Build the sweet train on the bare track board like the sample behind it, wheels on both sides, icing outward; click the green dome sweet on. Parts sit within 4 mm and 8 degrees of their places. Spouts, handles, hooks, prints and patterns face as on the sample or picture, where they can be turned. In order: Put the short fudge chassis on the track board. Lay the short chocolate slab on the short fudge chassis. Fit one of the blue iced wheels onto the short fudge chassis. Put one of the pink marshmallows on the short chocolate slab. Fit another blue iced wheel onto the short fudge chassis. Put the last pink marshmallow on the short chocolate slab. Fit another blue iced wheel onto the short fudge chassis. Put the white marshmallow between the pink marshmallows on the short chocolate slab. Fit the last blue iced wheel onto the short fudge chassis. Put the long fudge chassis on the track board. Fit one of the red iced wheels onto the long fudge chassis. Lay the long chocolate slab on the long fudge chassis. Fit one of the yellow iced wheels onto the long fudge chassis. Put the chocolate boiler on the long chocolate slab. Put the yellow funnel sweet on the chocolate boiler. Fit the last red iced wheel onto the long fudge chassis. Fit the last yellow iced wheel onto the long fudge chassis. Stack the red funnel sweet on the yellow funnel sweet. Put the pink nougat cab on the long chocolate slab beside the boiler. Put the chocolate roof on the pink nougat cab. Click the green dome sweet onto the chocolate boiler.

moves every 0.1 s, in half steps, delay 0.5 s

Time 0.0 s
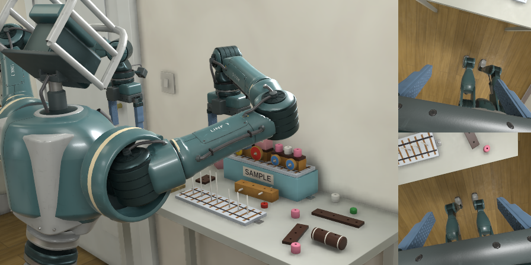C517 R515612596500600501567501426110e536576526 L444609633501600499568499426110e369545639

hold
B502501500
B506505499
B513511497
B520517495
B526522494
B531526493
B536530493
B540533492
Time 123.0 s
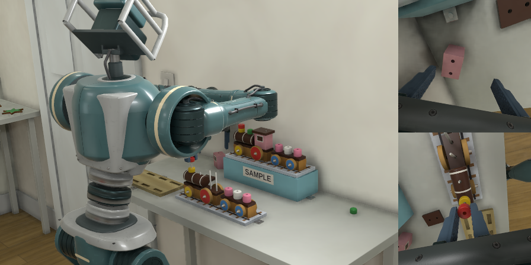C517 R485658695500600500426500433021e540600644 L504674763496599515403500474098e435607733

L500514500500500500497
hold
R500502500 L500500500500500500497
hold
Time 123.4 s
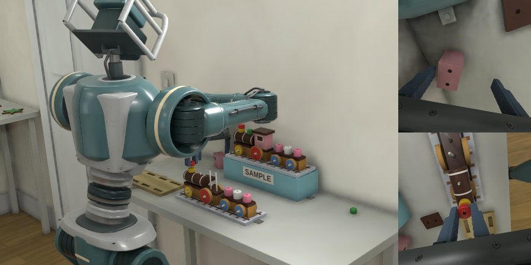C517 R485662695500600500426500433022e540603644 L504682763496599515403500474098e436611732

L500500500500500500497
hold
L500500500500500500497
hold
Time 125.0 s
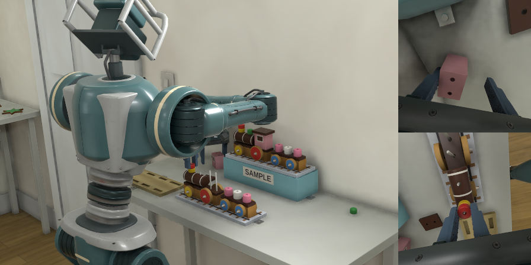C517 R485663695500600500426500433022e540603644 L504684763496599515403500474071e437612731

L500500500500500500497
hold
L501500501500500500497
hold
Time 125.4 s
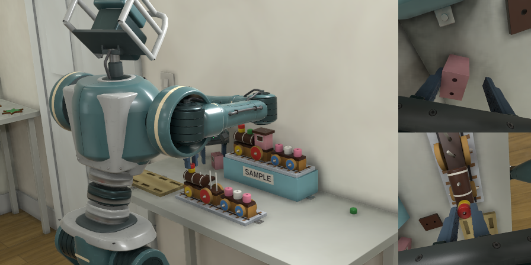C517 R485663695500600500426500433022e540603644 L504684763496599515403500474065e437612731

L500500500500500500497
hold
L499500501500500500497
hold
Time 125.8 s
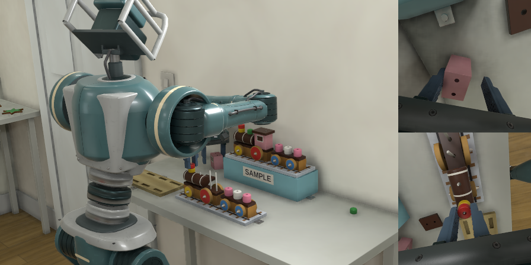C517 R485663695500600500426500433022e540603644 L504684763496599515403500474059e437612731

L500500500500500500497
hold
L500500500500500500497
hold
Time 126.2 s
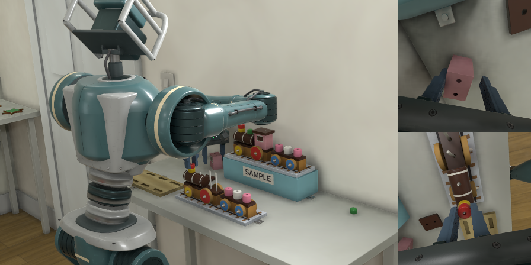C517 R485663695500600500426500433022e540603644 L504684763496599515403500474053e437612731

L500502500500500500497
hold
L500500500500500500497
hold
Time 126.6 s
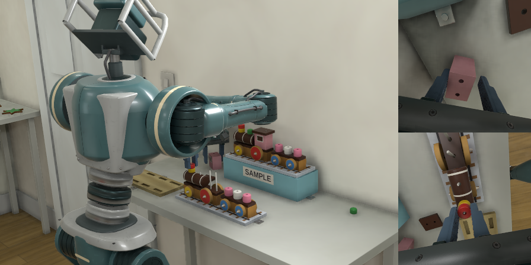C517 R485663695500600500426500433022e540603644 L504684763496599515403500474047e437612731

L500500500500500500497
hold
L500500500500500500497
hold
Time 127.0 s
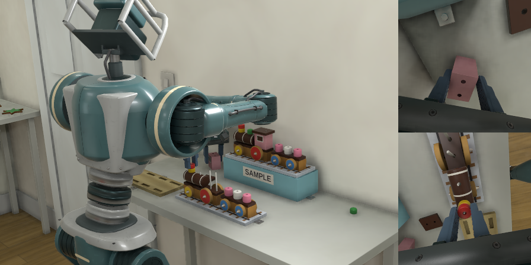C517 R485663695500600500426500433022e540603644 L504684763496599515403500474041e436612731

R500502500500500500512 L500500500500500500497
hold
hold
hold
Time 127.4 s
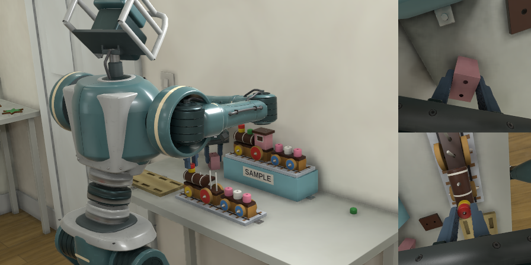C517 R485663695500600500426500433022e540603644 L504684763496599515403500474036e436612731

hold
hold
R501496501
R501488501
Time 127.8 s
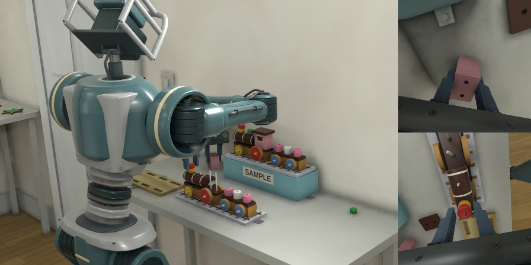C517 R485663695500600500426500433034e540603644 L504684763496599515403500474034e436612731

R503476500
R517470492
R536468486500500500497
R569482474 L500490500
R595498464 L500476497
R613514454e562492417 L495460480
